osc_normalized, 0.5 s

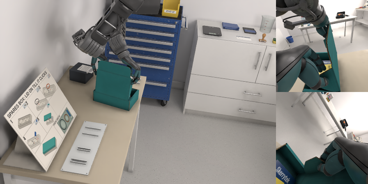R 2 100 162, 16 34 -93, -91 41 -1, 0, tips 15 41 123, 20 53 125, 7 53 124, -10 43 56. L 157 -13 163, 0 41 -91, 99 -16 -7, 21, tips 14 -26 124, 22 -61 126, 9 -62 124, -10 -42 59. Base. Camera 351 1560 1017, -22 -83 -52, -97 21 9

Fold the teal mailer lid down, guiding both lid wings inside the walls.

[-0.001, -0.003, 0.006, 0.001, 0.001, 0.017, 1.00, 0.000, 0.000, 0.000, 0.000, 0.000, 0.000, 0.000, 0.000, 0.000, 0.000, 0.000, 0.000, -0.045, -0.039, 0.008, 0.056, 0.038, 0.533, 0.02, 0.005, 0.083, -0.003, 0.007, -0.066, -0.002, -0.019, -0.077, 0.006, 0.000, 0.009, 0.029, 0.000, 0.000, 0.000]
